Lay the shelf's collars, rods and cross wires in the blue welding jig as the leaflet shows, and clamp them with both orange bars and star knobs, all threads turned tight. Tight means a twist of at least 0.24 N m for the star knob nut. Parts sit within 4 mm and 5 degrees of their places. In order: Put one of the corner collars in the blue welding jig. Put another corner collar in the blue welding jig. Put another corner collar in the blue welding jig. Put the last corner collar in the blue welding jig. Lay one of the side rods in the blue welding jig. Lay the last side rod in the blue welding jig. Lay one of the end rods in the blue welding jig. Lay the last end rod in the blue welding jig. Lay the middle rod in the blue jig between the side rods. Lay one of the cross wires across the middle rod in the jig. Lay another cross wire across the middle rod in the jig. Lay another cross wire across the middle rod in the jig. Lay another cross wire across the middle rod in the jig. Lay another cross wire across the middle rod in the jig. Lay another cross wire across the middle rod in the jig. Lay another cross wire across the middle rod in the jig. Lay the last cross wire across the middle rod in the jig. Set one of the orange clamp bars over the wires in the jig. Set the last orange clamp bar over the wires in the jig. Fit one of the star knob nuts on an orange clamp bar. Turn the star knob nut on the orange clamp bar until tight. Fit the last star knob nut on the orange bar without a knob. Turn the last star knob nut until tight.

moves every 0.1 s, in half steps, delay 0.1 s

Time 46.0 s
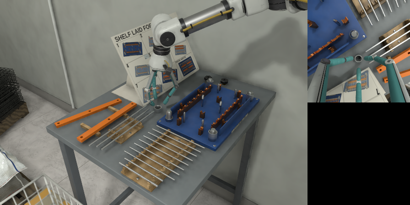C533 R498650483493600501400493506041t500473699i523513700m476514700e588547461

R499506496503400489500
R499502496502428491500
hold
hold
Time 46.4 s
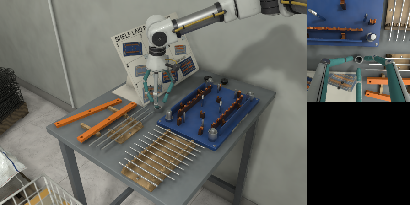C533 R498651482499600500411499455041t500473699i523513700m476514700e584549461

R503496497502498499500
hold
hold
R501508498
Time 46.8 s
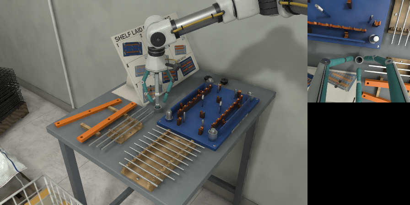C533 R498651482500600500412500453041t500473699i523513700m476514700e584549461

R501518496
R501526496
R501526496
R501522498
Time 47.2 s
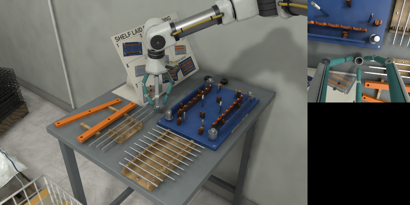C533 R497655482500600500412500453041t500473699i523513700m476514700e582550460

R503516497
hold
hold
hold
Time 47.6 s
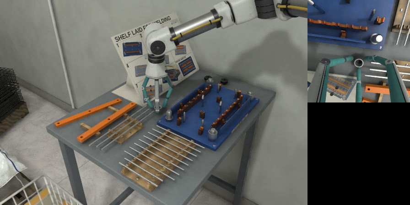C533 R498658482500600500412500453041t500473699i523513700m476514700e582551460

R501496498
hold
Rt500504501i495497501m505497501
Rt500503501i497498501m503498501
Rt500503501i497498501m503498501
Rt500503501i496498500m504498500
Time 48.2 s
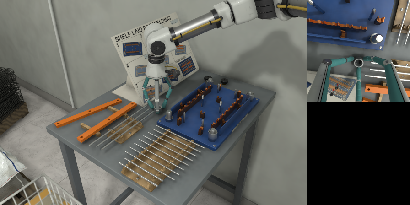C533 R497658482500600500412500453034t500476700i520511701m480512701e582551460

Rt500504501i495497500m505497500
Rt500505500i495497500m505497500
Rt500506500i495497500m505497500
Rt500506499i495497500m505497500
Rt500506499i494497499m506497499
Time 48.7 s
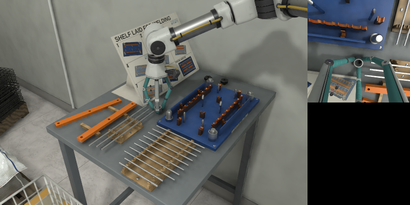C533 R497657482500600500412500453027t500480702i517510702m483510702e582551460

hold
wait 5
R501482498
R503464495500502500500
R504442493500506500500
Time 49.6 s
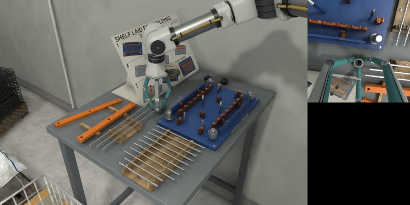C533 R497656482500600500412500453027t500480702i517510702m483510702e582550460

R511430485500514500500
R520432466500528500500
R529442445500542500500
R542460423500556500500
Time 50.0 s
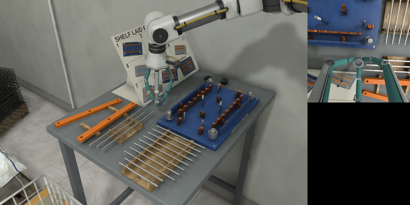C533 R500645477500600500406500465027t500480702i517510702m483510702e588546462

R548472413500560500500
R545484418498552501500
R535490435498536499500
R521496461
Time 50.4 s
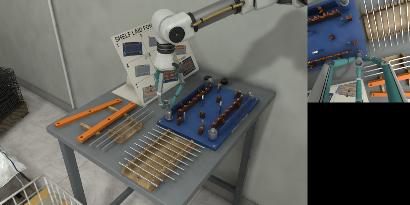C533 R507642464500600501400500496027t500480702i517510702m483510702e595541463

hold
hold
hold
hold
R501502498
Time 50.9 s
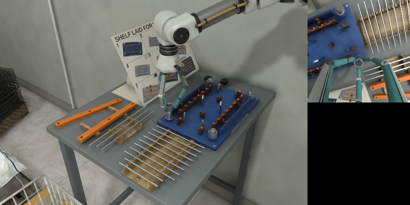C533 R508642462500600500400500498027t500480702i517510702m483510702e596541463

R502508499
R502518499
R502526499501502502500
R501532498
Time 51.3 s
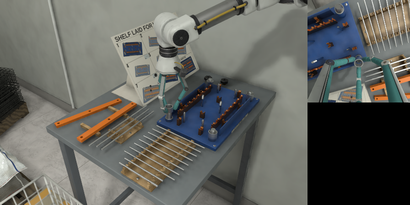C533 R507645462500600500400500499026t500480702i517510702m483510702e595541462

R501534498
R501526498
R501518498
R501508498
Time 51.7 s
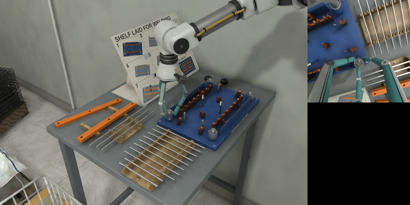C533 R507650462500600500400500499026t500480702i517510702m483510702e594543462

hold
hold
hold
Rt500496499i505503500m495503500
Rt500497499
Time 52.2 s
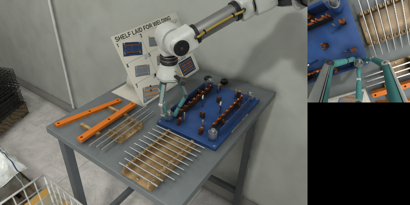C533 R507651462500600500400500499028t500479701i517510702m482510702e594543462

Rt500497499i505503500m495503500
Rt500495499i503502499m497502499
hold
Ri501500499m499500499
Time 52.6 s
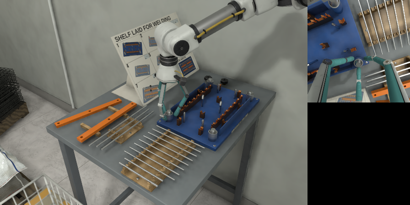C533 R507651462500600500400500499040t500473700i522513701m477513701e594543462

Ri501500499m500500499
Rm500500499
Rt500501500m500500499
Ri500500499
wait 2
R503482497t500499500i501500500m499501500
R501466498
R490454492500506500500
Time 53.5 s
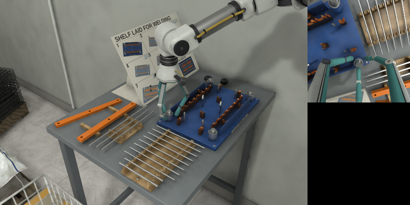C533 R507650462500600500400500499041t500473700i523513699m477514700e594542462

R473456484500514500500
R442466470500530500500
R414476456500546500500
R391486446500564500500
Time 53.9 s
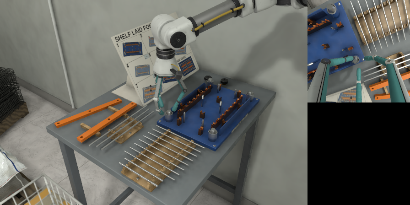C533 R501643460499600500401499510042t500473700i523513699m476514700e589545462

R381494440499574498500
R386506443499572498500
R398516448502562499500e396550457
R428528463502544499500
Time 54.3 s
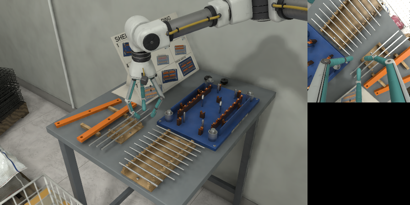C533 R481643451501600499413501549042t500473700i523513699m476514700e570556456

R457530476502528501500
R483522490
R497512495
hold
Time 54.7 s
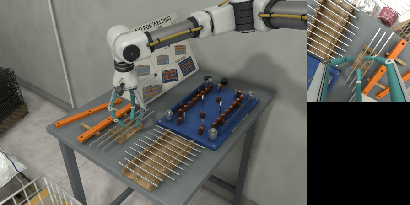C533 R473648447501600500422501563042t500473700i523513699m476514700e564559453

hold
hold
R504506499
R504516499501500502500
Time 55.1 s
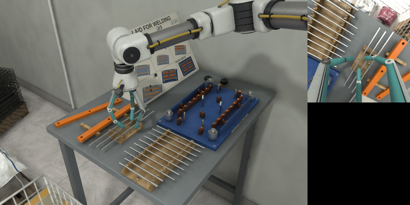C533 R473649447500600500422500563042t500473700i523513699m476514700e564559453

R502526499
R502528499
R501522498
R503514497
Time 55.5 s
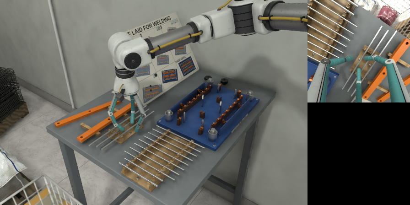C533 R473654447500600500422500563042t500473700i523513699m476514700e564560452

R501506498
hold
hold
hold
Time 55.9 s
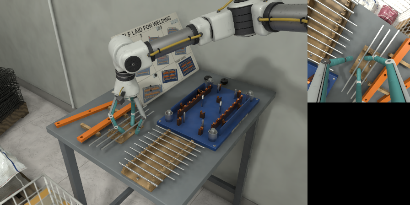C533 R473655447500600500422500563042t500473700i523513699m476514700e564561452

hold
Rt500502500i498499500m503498500
Rt500503500
Rt500503500i498499500
Rt500503500i498499500m502498500
Rt500504500i497499500
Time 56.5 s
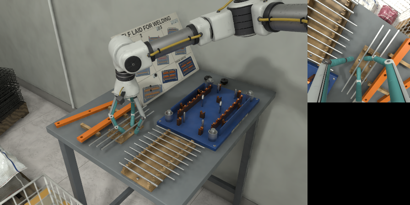C533 R473655447500600500422500563035t500476700i521512699m479512700e564561452

Ri498499500
Rt500504499
Rt500504499
hold
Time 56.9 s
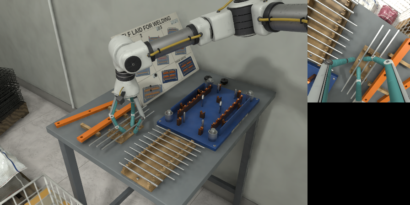C533 R473655447500600500422500563030t500481699i519511699m480511700e564561452

Rt500503500
Rt500503500
Rt500503500
Rt500503500
Rt500503500
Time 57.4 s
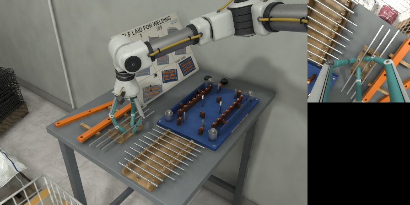C533 R473655447500600500422500563027t500486699i519511699m480511700e564561452

Rt500504499
Rt500504499
Rt500504499
hold
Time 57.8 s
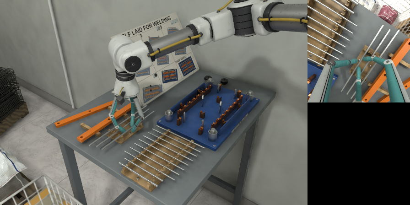C533 R473655447500600500422500563023t500492698i519511699m480511700e564561452

Rt500503500
Rt500503500
Rt500503499
Rt500504499
Rt500505498
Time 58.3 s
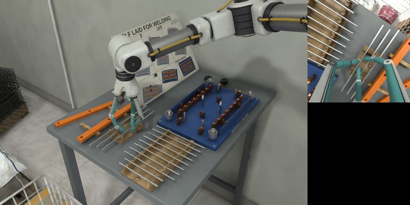C533 R473655447500600500422500563021t500494698i519512699m480511700e564561452

Rt500500501i503501500m498501500
Rt500498501
Rt500497501
Rt500496502i502501500m497501500
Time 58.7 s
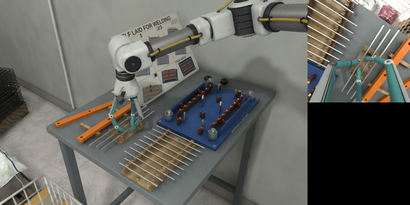C533 R473655447500600500422500563025t500494698i522513700m479512700e564561452

Rt500498501
Rt500499501i502501500m498501500
Rm499501500
Ri501501500
hold
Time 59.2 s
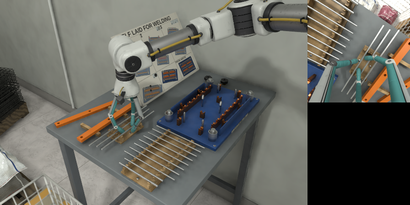C533 R473655447500600500422500563031t500491700i524514700m475515700e564561452

Rm499501500
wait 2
Rt500505498i498498500m503498499
hold
Rt500505498i497498500m503498500
Rt500505498i497499500m502499500
Rm502499500
